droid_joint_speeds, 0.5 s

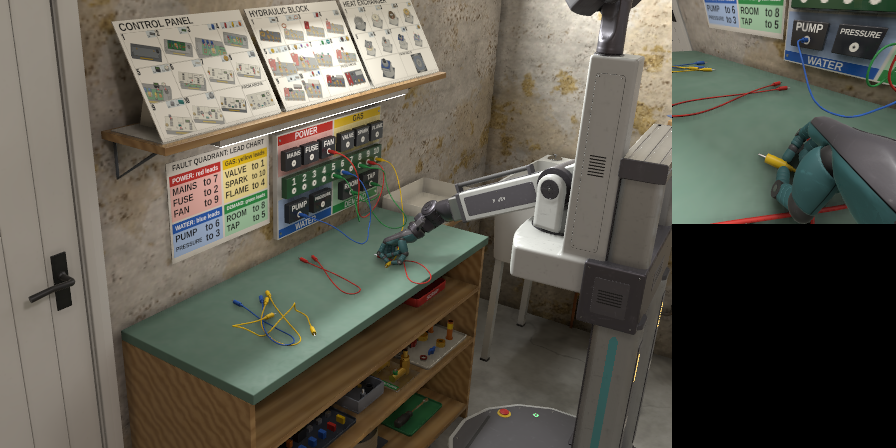R joints 14 64 23 52 -47 -41, 580 18 -2, -8 50 -86, 99 12 -3, 0, tips 17 37 104, 19 57 104, 7 33 70, -7 28 64, -17 31 56. Torso joints 688. Base. Camera -425 2015 1027, 48 -79 -37, -85 -53 2

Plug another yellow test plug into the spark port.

[0.00, 0.00, 0.000, 0.00, 0.00, 0.00, 0.97, -0.002, -0.027, 0.008, -0.006, 0.032, 0.011, 0.000, 0.004, 0.022, -0.002, 0.003, 0.025, -0.003, 0.001, 0.018, 0.000, 0.000, 0.000, 0.000]
